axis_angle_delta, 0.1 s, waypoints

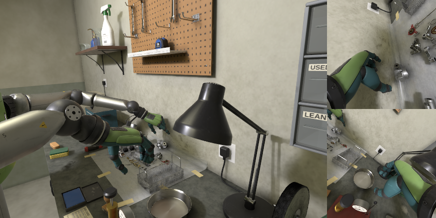R 507 -319 238, 24 9 -97, 93 27 25, 45, tips 15 16 124, 21 76 126, 4 77 125, -13 77 121, -27 80 109. L 780 213 104, 49 22 -84, -57 82 -12, 58, tips 15 3 124, 15 -96 125, 6 -44 74, -10 -40 66, -22 -39 59. Camera 418 -795 496, 35 91 -23, 93 -36 -4

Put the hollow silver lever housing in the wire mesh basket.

right position: -0.8 -2.9 1.4; rotation: -0.81 0.58 0.07 0.2; thumb: 0.0 0.0 0.0; index: 0.0 0.0 0.0; middle: 0.0 0.0 0.0; little: 0.0 0.1 0.0
left position: 0.0 0.0 0.0; rotation: 0.46 -0.03 0.89 0.1; gripper: 5.8; thumb: 0.0 0.0 0.0; index: 0.0 0.0 0.0; middle: 0.0 0.0 0.0; ring: 0.0 0.0 0.0; little: 0.1 -0.1 -0.1
